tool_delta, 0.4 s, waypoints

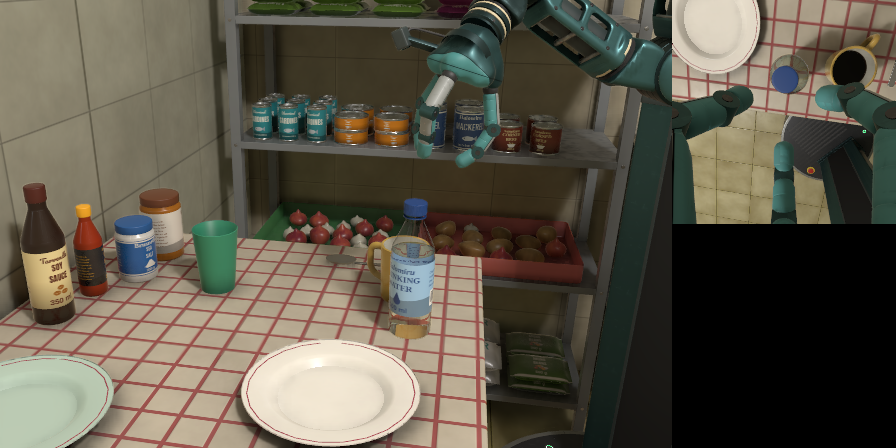R 137 220 855, -29 96 -7, 54 22 81, 56, tips 0 -36 152, 32 18 152, -31 18 153. Camera 496, 0 36 93, 100 -1 0

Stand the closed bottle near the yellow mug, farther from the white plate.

done
